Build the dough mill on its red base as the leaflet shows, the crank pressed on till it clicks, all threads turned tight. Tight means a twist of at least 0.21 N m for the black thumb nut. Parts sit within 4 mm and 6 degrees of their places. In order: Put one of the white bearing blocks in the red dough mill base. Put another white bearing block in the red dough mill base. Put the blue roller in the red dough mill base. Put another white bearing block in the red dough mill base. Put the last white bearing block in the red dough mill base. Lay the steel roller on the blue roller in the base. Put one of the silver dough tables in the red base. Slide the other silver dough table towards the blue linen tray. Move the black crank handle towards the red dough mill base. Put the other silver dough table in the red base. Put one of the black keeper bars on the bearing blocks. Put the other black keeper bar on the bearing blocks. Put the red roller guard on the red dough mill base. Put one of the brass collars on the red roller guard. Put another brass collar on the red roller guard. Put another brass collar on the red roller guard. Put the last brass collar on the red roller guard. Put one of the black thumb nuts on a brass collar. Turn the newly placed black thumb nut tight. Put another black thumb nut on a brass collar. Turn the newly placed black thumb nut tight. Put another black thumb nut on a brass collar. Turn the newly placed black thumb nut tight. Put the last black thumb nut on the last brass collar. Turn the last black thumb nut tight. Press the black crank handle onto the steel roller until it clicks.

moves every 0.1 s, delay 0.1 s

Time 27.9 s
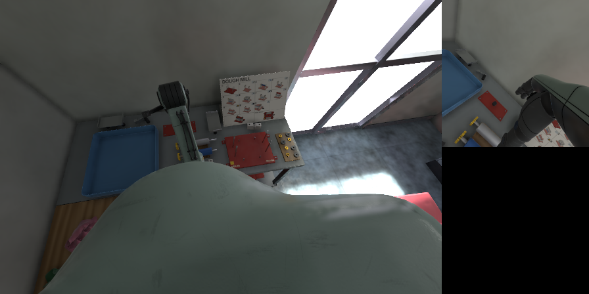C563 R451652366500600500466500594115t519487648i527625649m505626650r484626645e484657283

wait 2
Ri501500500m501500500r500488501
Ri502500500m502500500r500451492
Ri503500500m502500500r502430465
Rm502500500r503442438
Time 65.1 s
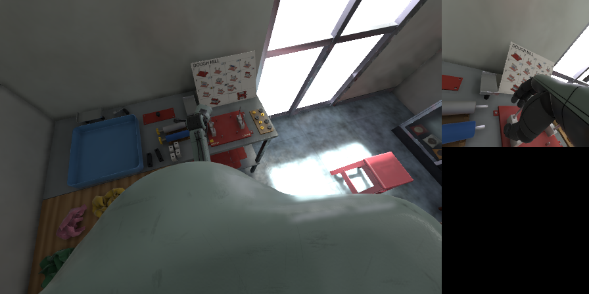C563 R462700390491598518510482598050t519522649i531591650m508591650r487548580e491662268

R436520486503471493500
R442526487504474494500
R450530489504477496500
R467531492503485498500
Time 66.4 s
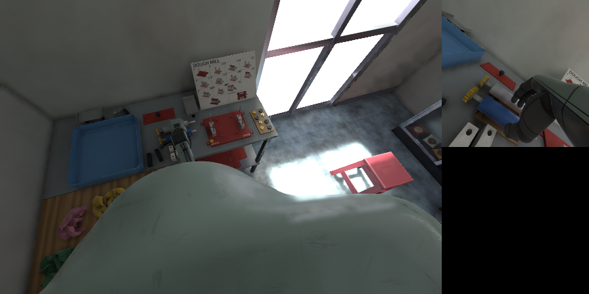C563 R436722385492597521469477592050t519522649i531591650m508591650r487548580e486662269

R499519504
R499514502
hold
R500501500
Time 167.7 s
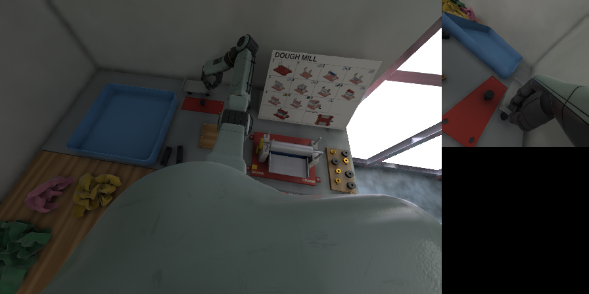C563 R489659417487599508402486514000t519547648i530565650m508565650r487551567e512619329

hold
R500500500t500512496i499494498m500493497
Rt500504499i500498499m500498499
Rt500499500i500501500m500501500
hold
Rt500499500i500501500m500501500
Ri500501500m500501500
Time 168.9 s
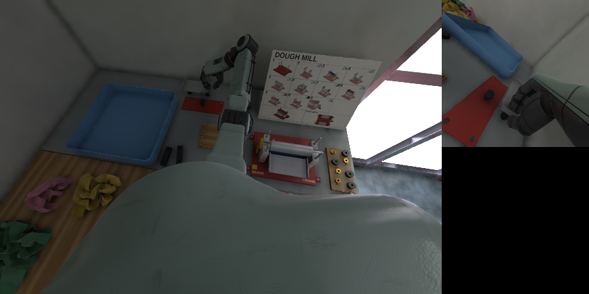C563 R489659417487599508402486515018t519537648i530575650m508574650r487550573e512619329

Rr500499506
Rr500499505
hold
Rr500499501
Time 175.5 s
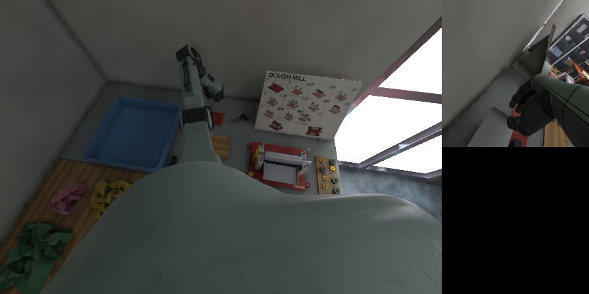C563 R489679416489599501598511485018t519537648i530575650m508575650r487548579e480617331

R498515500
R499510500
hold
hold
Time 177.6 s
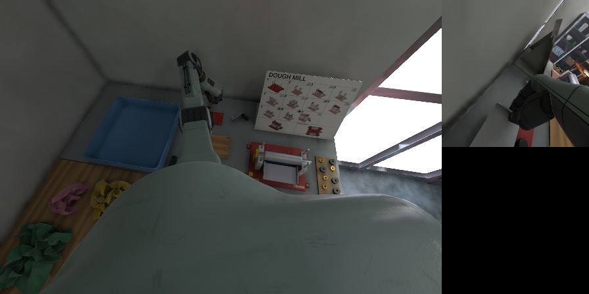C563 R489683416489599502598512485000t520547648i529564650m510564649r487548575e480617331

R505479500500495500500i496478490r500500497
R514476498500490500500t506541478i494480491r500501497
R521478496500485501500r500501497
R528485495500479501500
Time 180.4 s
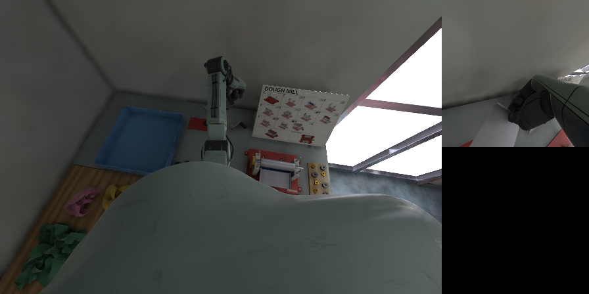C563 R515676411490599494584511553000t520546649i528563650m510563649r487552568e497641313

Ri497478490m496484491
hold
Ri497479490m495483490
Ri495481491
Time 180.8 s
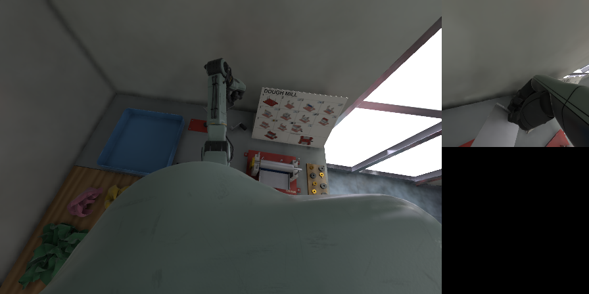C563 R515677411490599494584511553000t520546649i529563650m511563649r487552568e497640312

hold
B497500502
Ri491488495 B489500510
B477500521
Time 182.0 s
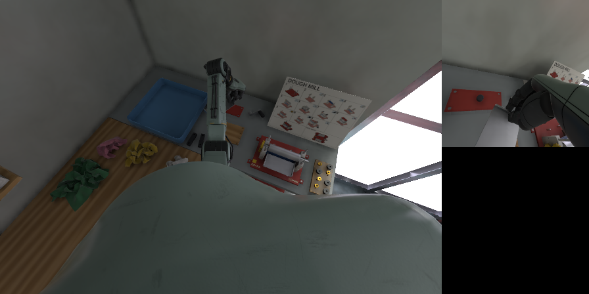C563 R515676411490599494584511553000t520546649i535561650m510564649r487552568e496640313

B470499527
R501501503 B481499515
R503501503
hold
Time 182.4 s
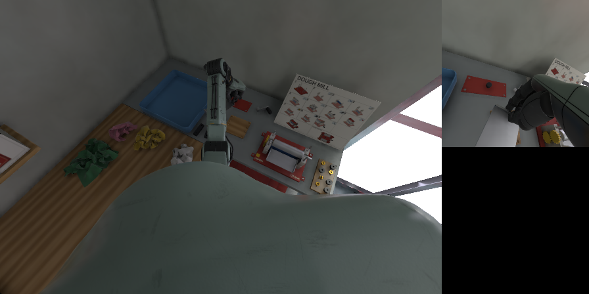C563 R515676411490599494584511553000t520546649i535561650m510564649r487552568e496640313

Rt509543477m497482490
hold
hold
Rm500484492
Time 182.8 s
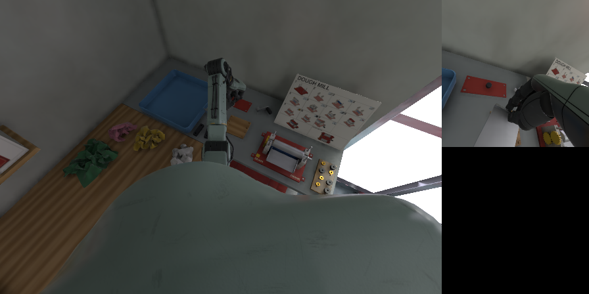C563 R515676411490599494584511553000t520546649i535561650m506564649r487552568e497640313

hold
Ri491482491m499483491
hold
Rm495482490
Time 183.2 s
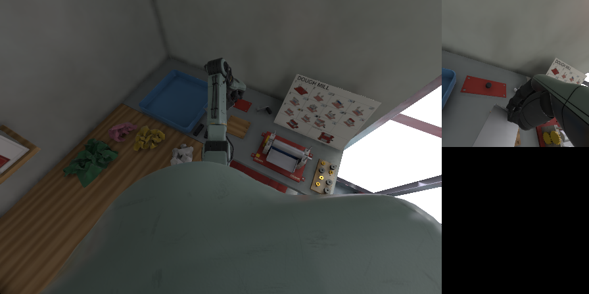C563 R515677411490599494584511553000t521547649i529563650m511563649r487552568e497640312

R502497498500498500500i496478490
R509490495500492501500
R518485491500485501500
R528485485500477501500i498477489m496484491
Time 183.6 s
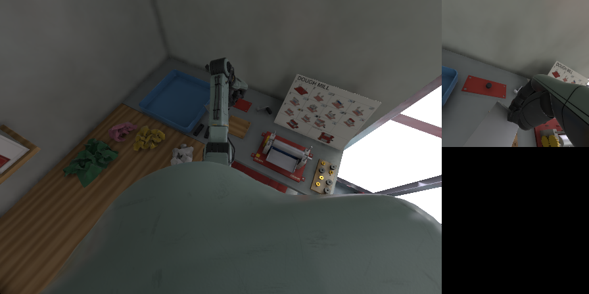C563 R520673409491599493577511563000t522547649i527564651m510562649r487552568e500642310

R534488481499471501500
R536490481499469501500
R536492482500469501500t506543477m499486492
R536493481500468502500
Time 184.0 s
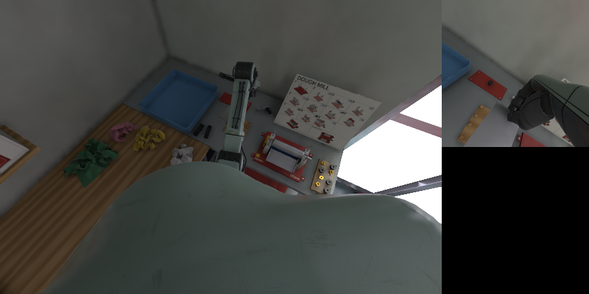C563 R537668400495599489535512593000t522546649i529563650m510562649r487552568e510646303

R536493480499467501500
R537493480499467501500t504543477i496478490m495484491
R539494479499467501500
R539494479498467501500i496479490
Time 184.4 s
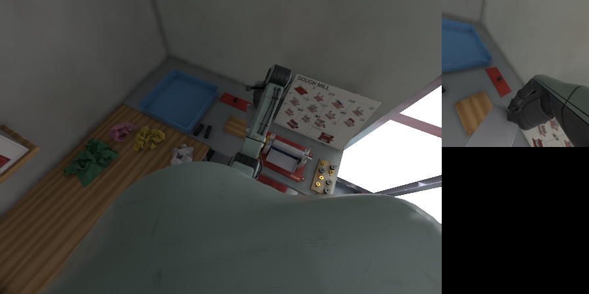C563 R551666392501599487492513599000t522546649i532563650m511563649r487552568e524644301

R539494479498466501500i494481491
R538499479499466501500
R538505479499467501500i498477489
R535517480498469500500
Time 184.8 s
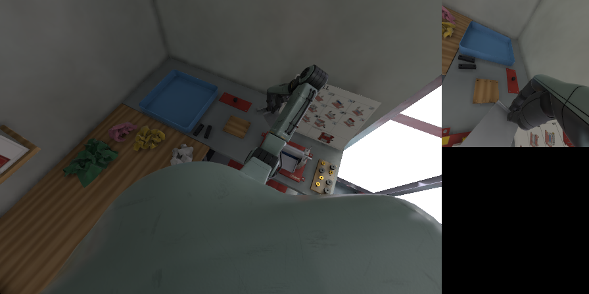C563 R568666382506599488444513581000t522546649i528564651m511562649r487552568e538636303

R532530482498472500500
R526542486499477500500t502543477i495483492m495483490
R518551491499484499500
R509549494499491499500i494484493
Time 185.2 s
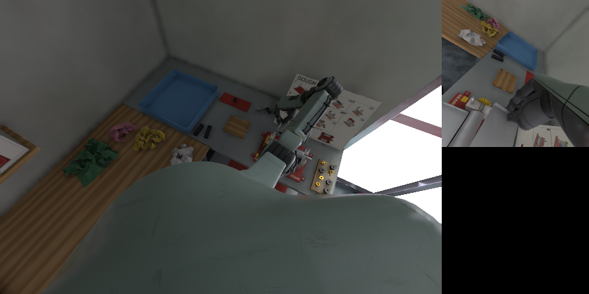C563 R580684376510599490419514557000t522546649i533562650m510563649r487552568e546629304

R503538497500496499500
R501522499m497484490
hold
R500500500i494482492m499485492
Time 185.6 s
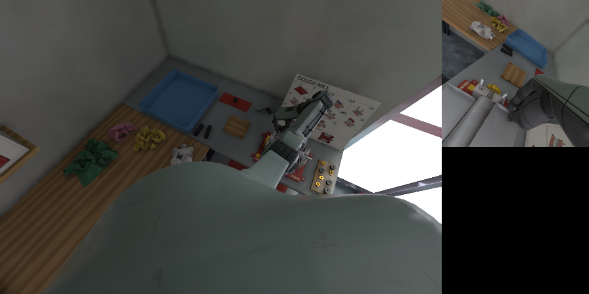C563 R581695375510599490417514554000t520547649i532563651m504563649r487552568e547629304

R500499500500500499500m503488495
Ri495480491m502487494
R500500500499498500500i496479490m498484491
R500500500498495502500
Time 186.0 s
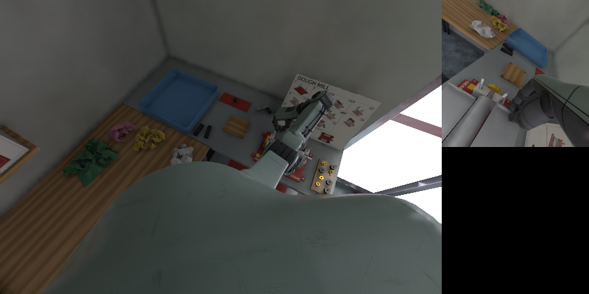C563 R581696375511599490416514552000t520547649i532563650m509564650r487552568e548628305

R500505500497495502500i495482492m497483491
R500515500498497501500i493488495m496481490
R500516499i493489495m495479488
R500507499i493486493
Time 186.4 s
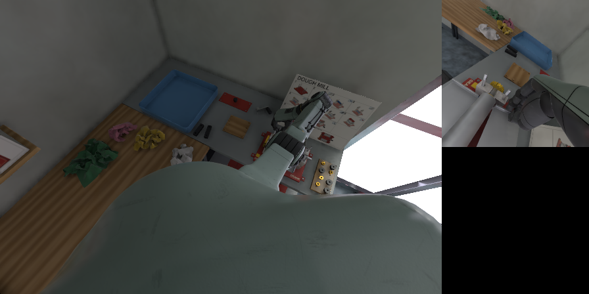C563 R581700375508599488413513548000t519547648i533562650m510565650r487552568e551622308

Rt506541478i494484493m496480489
Ri494482492m499482490
R501504500
Ri493483492m502484492
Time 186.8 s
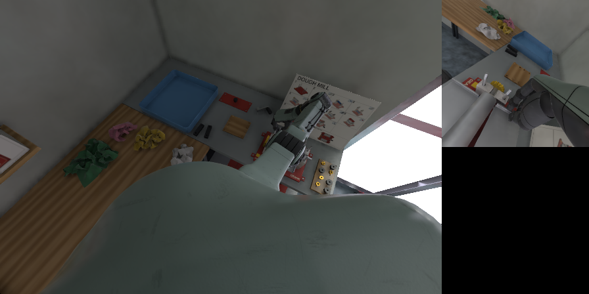C563 R581700375509599488413514548000t519547648i534563650m501564649r487552568e551622309

Rm505487494
R500501499i494481491m504486493
R500497499i496477490m500483491
R500495500i494479491
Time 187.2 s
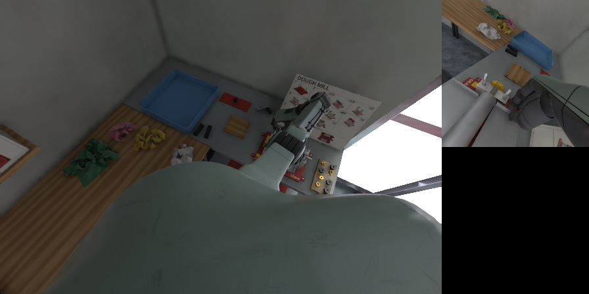C563 R581699375509599488413514548000t519548648i531564651m503565650r487552568e550622308

R500495500i492483492
Rt507540479i496476489m505487494
Ri498474488
Ri496476488m504486493
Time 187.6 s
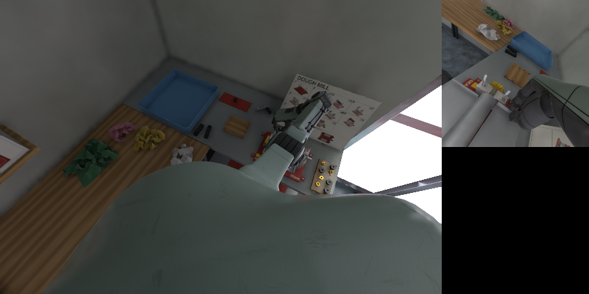C563 R581698375509599488413513548000t519548648i532563651m507566650r487552568e550623308

R501498500500499501500t505540479i494481491m500481490
R501496498501496504500
R501499498501495505500i493484492
R501507499500497503500t509542478i491485493m505484492
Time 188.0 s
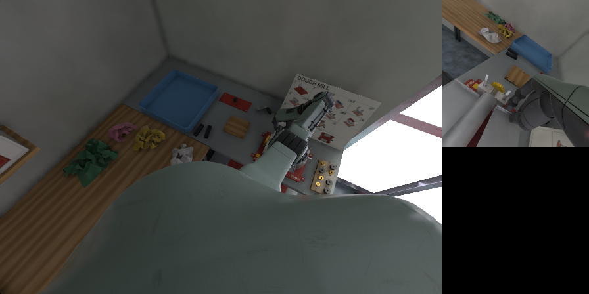C563 R581698375504599490410508544000t516547648i535561650m501565650r487552568e553618310

R500510500
Ri494480490m505484491
Rt508539479i496477489m503482490
hold
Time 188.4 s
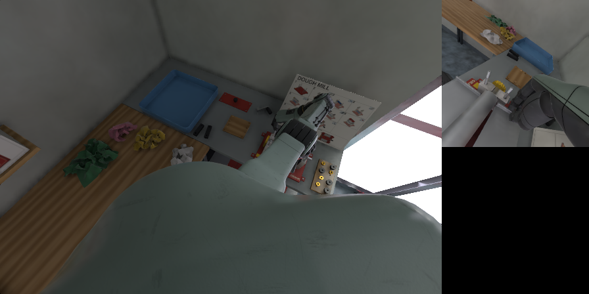C563 R582700375504599489410508543000t518548648i529564650m510565650r487552568e556612312

Ri496476489m496481489
R501499499
R501494499
R501492499i495478489
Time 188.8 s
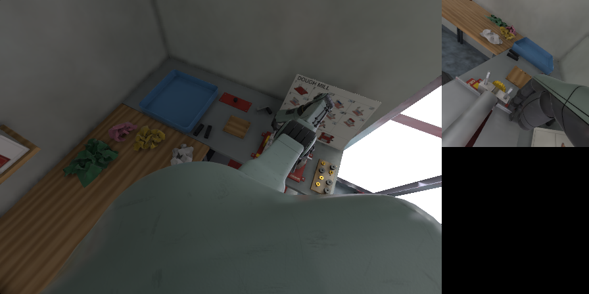C563 R582699374504599489410508543000t518548648i531563650m509565650r487552568e555614311

hold
Rt509541479i495481491
hold
Ri494482492m497480489
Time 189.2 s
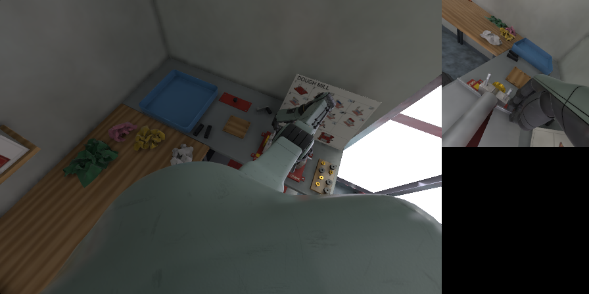C563 R582699374503599489410508543000t516547648i535559649m510566650r487552568e554615311

Ri492488495m497479488
R499500500500501499500t511542478i492488494
R499501501498506497500
R498503501496512495500t513541478i493483491m500481489
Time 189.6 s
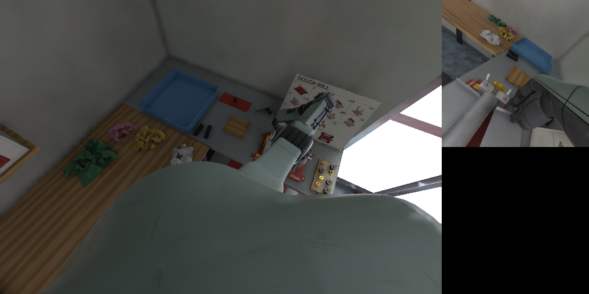C563 R581699375505599487413511549000t515547648i532562650m506565650r487552568e553618310

R497504501495515494500
R497505501495515494500i495480491
R498505501495515493500i498479490m496480489
R498506501495514494500
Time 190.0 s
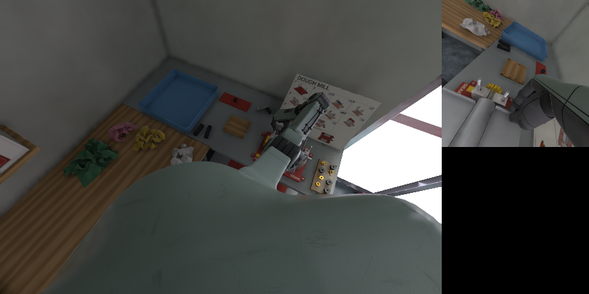C563 R581701375510597479426521564000t518547648i529562650m511565649r487552568e547628306

R498510500497508496500
R500514499i496482491
R501511497
Rt513542478i495484493m497478488
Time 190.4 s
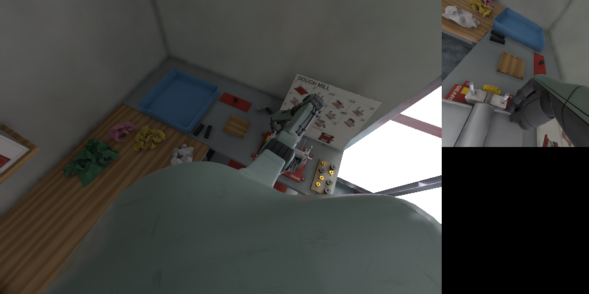C563 R580705375511596476432525569000t516547648i533559649m509566650r487552568e545629305

Ri493487494
Ri495485493
R500500499t512533486i499487494m499483492
Rt504512496i498496498m500494497
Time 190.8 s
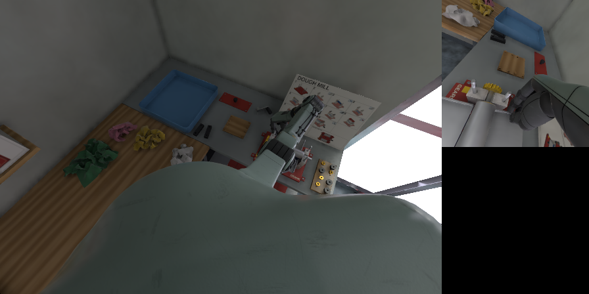C563 R580705375511596476431525568000t516546648i533559649m508566650r487552568e545629305

Rt499500500i496501500m499500500
Ri499502500m499501500
R500500500t501501499i500502500m500501500
Rt501501499i500502500m500501500
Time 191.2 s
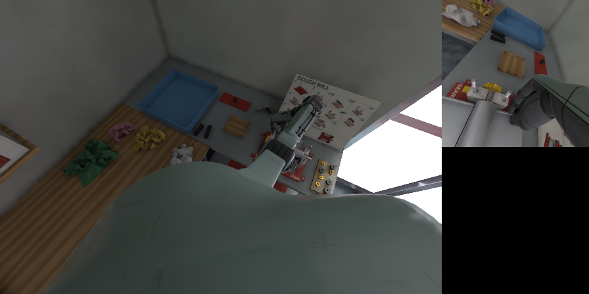C563 R581706375511596476432525569002t514543649i530562649m508568650r487552568e545629306

Rt502499499i499504500m500503500
Rt503495500i500509501m500507500r500498503
Rt504491500i501512501m500511500r500499506
Rt504490500i501513501m500511500r500499506
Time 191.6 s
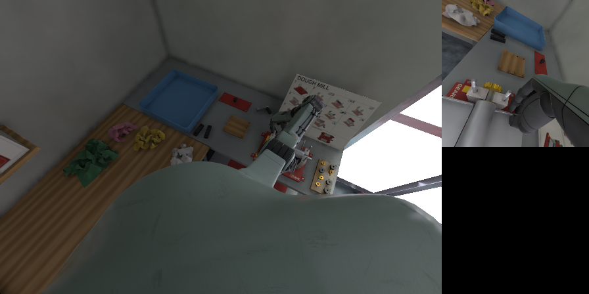C563 R580706375511596476432525569015t517539648i529570650m508575650r487550571e545629306

Rt502490500i501512500m500510500r500499507
Rt501491500i501511500m500509500r500499505
R500500500500500501500t500490500i501511500m500510500r500498505
Rt500489500i500511500m500510500
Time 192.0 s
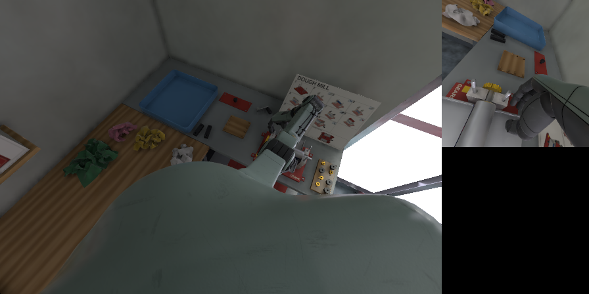C563 R580706375511596476432525568041t519527648i531585650m508588650r487549578e545629306

Rt500489500i500511500m500511500
Rt500489500i500511500m500511500
Rt500489500i500511500m500511500
Rt500489500i500511500m500511500
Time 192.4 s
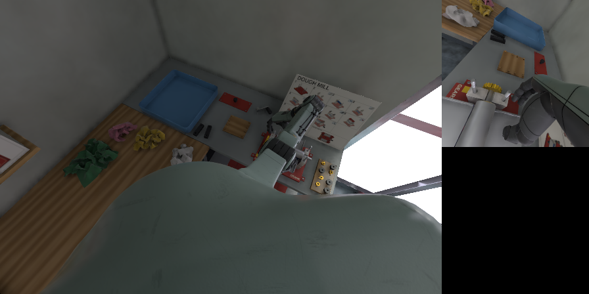C563 R580705375511596476432525569073t519511648i531602650m508604650r487548580e545629306

Rt500489500i500511500m500510500
Rt500489500i500511500m500510500
Rt500490500i500509500m500509500
Rm500505500
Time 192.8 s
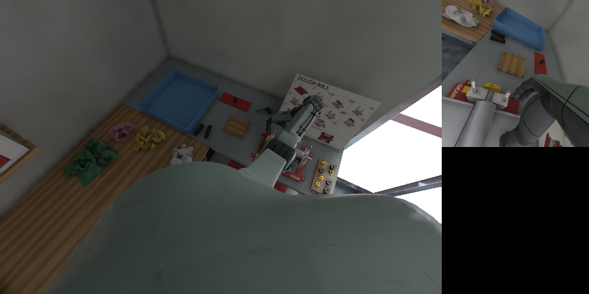C563 R580706375511596476432525569099t519497648i531615650m508616650r487548580e545629306

Rm500501500
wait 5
R500498500
R499487500
R498474500500501500500
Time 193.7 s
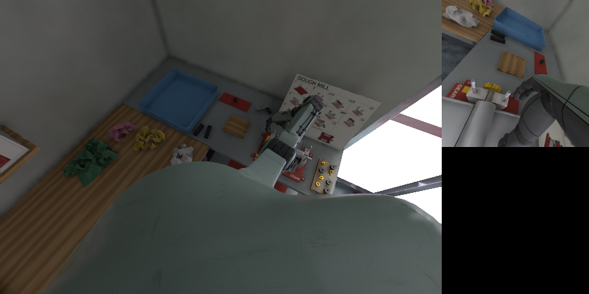C563 R580703375511596476431525568101t519496648i531616650m508617650r487548580e545629305

R493465501500503500500
R487462501500504500500
R478465503501507500500
R465475505502511501500
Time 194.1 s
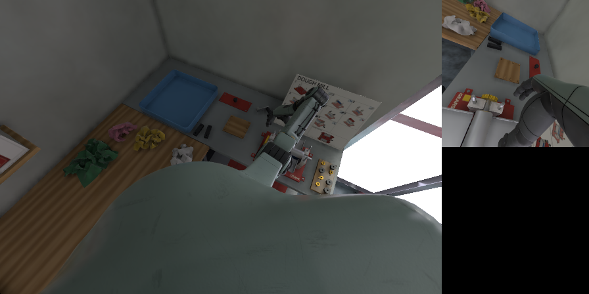C563 R576689376510597477435524572101t519496648i531616650m508616650r487548580e540635303

R455484507502514502500
R447496508503518502500
R440506509504520501500
R437514508504520501500
